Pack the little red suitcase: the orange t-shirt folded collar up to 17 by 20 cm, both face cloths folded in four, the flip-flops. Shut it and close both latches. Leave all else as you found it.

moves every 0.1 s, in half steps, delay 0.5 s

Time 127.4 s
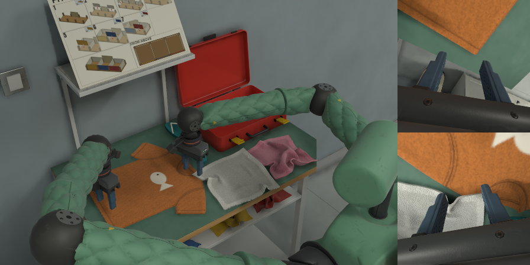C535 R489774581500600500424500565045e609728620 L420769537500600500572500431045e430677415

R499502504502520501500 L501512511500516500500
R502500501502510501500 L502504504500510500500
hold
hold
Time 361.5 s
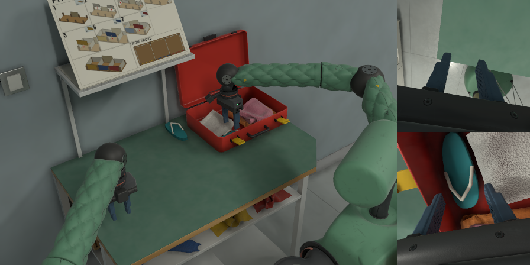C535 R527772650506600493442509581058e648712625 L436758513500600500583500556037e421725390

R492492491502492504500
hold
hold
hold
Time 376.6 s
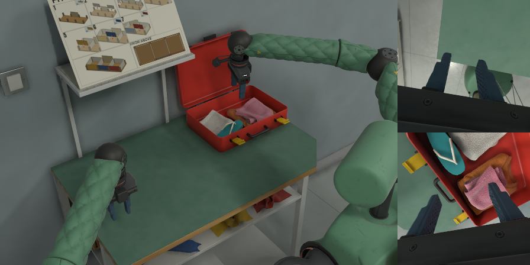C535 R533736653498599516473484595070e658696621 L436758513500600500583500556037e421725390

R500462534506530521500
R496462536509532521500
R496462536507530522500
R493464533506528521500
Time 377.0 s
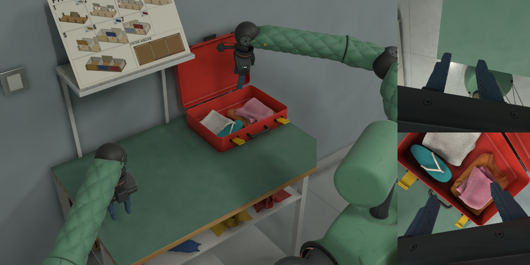C535 R534728660488596523497476597075e663694620 L436758513500600500583500556037e421725390

R492464538505528522500
R486464541505528525503
R484464547504528527500
R480464551502528525500
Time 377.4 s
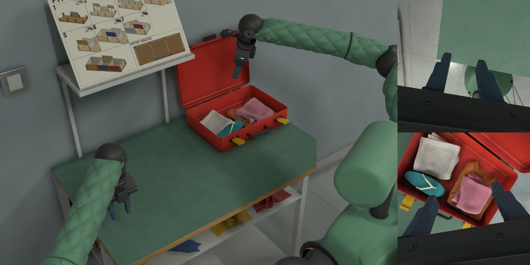C535 R532720668480593532523473594078e665693619 L436758513500600500583500556037e421725390

R475464557502528525500
R472466560505528525500e456496502
R470466564505526525500
R468464565505526525500
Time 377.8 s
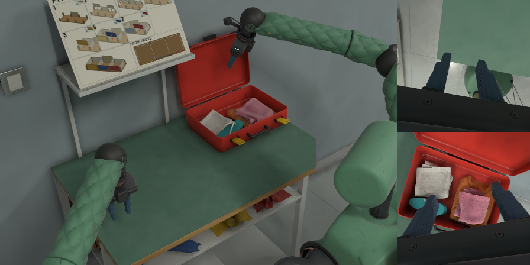C535 R529712677471587540548477585081e664692619 L436758513500600500583500556037e421725390

R466468568503528524500
R466468568503528524500
R471474556503522521500
R481480541504516517500
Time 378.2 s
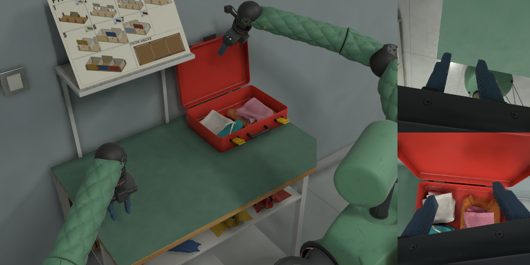C535 R523705690464580548567486573081e658691619 L436758513500600500583500556037e421725390

R493488520
R500492506
hold
hold
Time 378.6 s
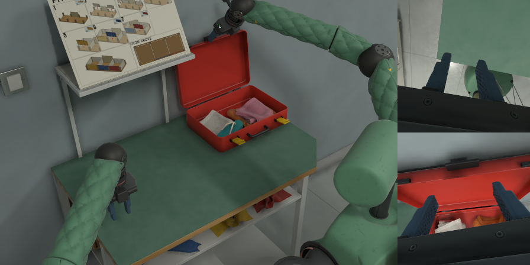C535 R515700704462573556581497559081e647691619 L436758513500600500583500556037e421725390

R497504503
R494510510
R489518517
R488522521499502502497
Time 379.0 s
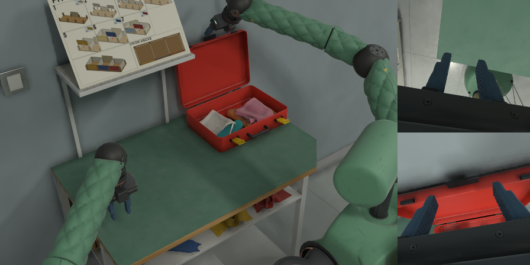C535 R514698707461571559583499556081e646691619 L436758513500600500583500556037e421725389

R488526524
R489526522
R490520518
R494512513
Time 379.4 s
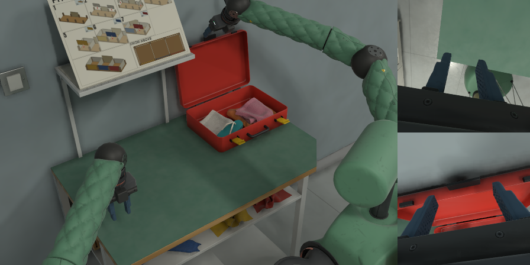C535 R512701709461571559583499556081e643693619 L436758513500600500583500556037e421725389

R499504507
hold
R504498498500500500497
hold
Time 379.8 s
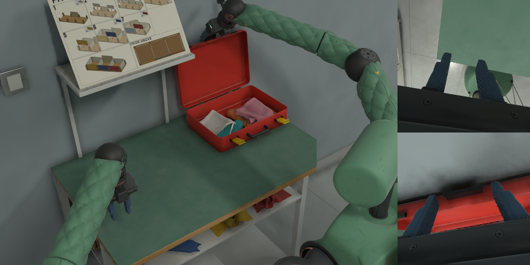C535 R509707713461571558583500555078e638696620 L436758513500600500583500556037e421725390

hold
hold
hold
R504496498502500501493
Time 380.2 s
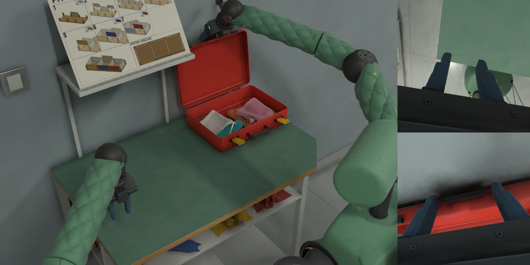C535 R508707714461571558583500555078e637696620 L436758513500600500583500556037e421725389

hold
R504496498500500500493
hold
R503498500500500500493
hold
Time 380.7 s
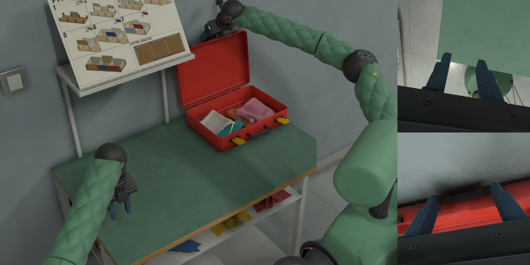C535 R508708714461571558583500555068e637696620 L436758513500600500583500556037e421725389

hold
hold
R504498498500500500493
R504498498500500500504
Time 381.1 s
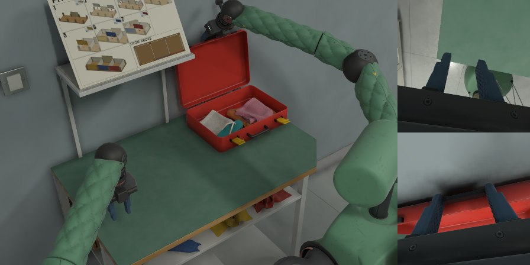C535 R508707714461571559583500555060e638696620 L436758513500600500583500556037e421725389

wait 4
R509496492502500501500
R514494483
R522492474502500501500
R527492465502500501500
R532492456503500503500e538496501
R534494453506500502500
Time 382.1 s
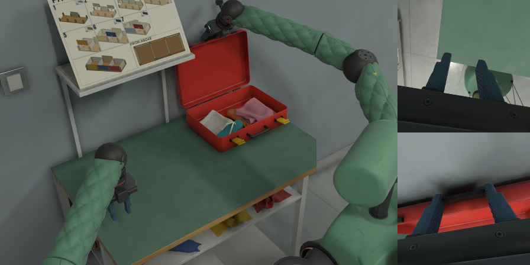C535 R509707714461571559583500555060e639696620 L436758513500600500583500556037e421725390

R537496450506500502500
R538498446506500502500
R541502443504500501500
R539504444504500501500
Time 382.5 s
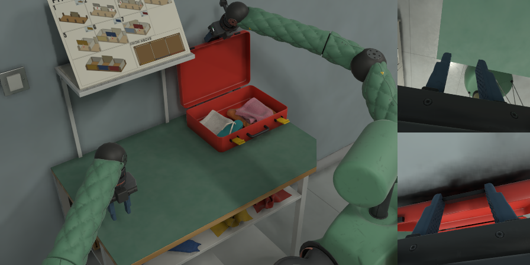C535 R513706707459568561583500556060e648695620 L436758513500600500583500556037e421725389

R537506447504500501500
R533508452504500501500e537506497
R525506464504498501500e523504498
R516504475
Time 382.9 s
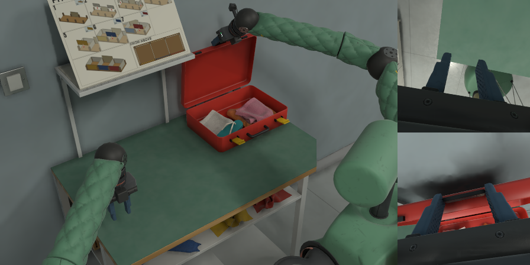C535 R519706698458565564583500555060e658695620 L436758513500600500583500556037e421725389

R509500487
hold
hold
hold
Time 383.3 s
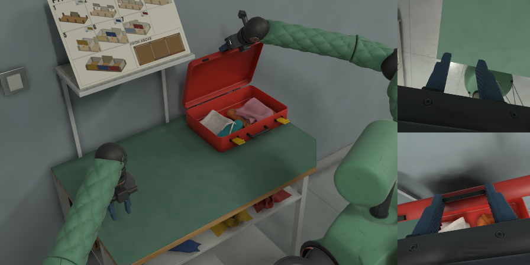C535 R526708688456562566583500555060e670696619 L436758513500600500583500556037e421725389

R509500487503500500500
R518506476
R527514462503500500500
R533520452504500501500
R537528444504500501500e537516497
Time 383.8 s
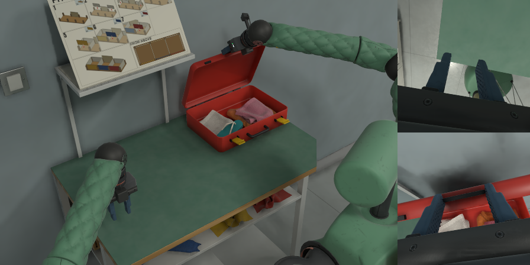C535 R528709686456561566583500555060e673696619 L436758513500600500583500556037e421725389

R539534441504498501500e538516495
R538540443504498501500e538520495
R537544444507498501500
R534548448
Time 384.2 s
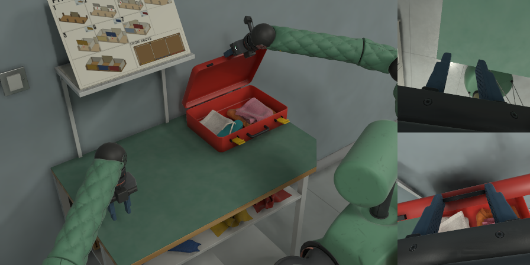C535 R531711682456560567583500555060e678697619 L436758513500600500583500556037e421725389

R533552449504500501500
R530556452504500501500
R529560456506500502500e524532499
R526562460506500502500e521530500
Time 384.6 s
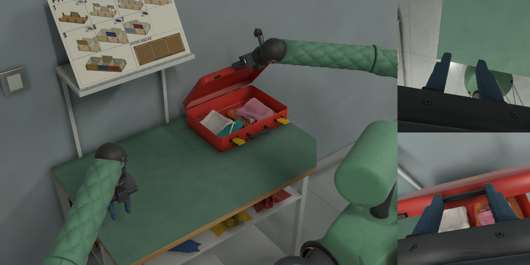C535 R538718671454556569583501555060e689701617 L436758513500600500583500556037e421725389

R525566464504500501500e516530500
R522568468504500501500e512532502
R519570471504500501500
R517568477506500502500
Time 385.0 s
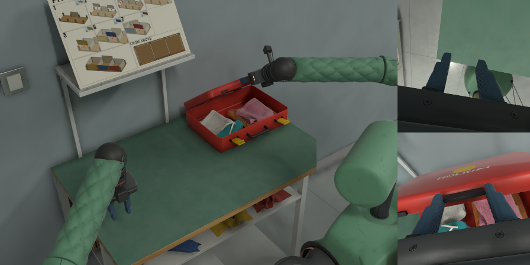C535 R545730659453552571583500555060e699709616 L436758513500600500583500556037e421725389

R514566480
R512558486504500501500e499528504
R509554489504500501500
R506550492
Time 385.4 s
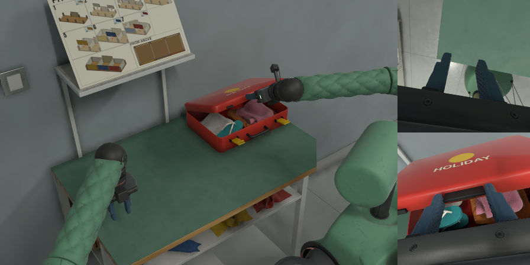C535 R550742653452549573583500555060e703713615 L436758513500600500583500556037e421725390

R505542494502500501500
R504530495
R504520498503500500500
R503512500
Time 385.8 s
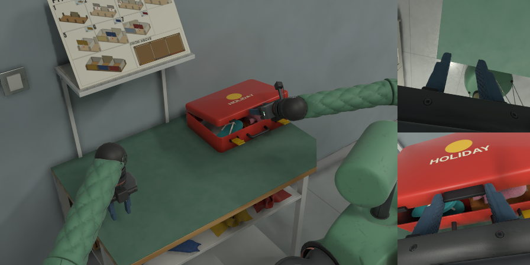C535 R553757648451545575583500555060e706722615 L436758513500600500583500556037e421725390

R503508500
R503502500500500500500
hold
hold
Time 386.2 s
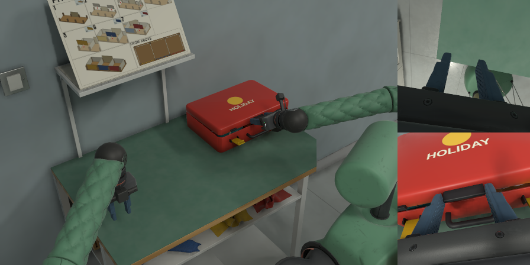C535 R553765647450543575583500555060e706726616 L436758513500600500583500556037e421725390

R502496501500500500518
Re492494504
hold
hold
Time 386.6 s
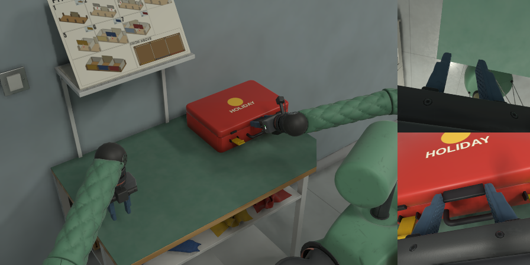C535 R553767647450543575583500555060e706727616 L436758513500600500583500556037e421725390

R503500497
R504496495
R508494491
R513488485
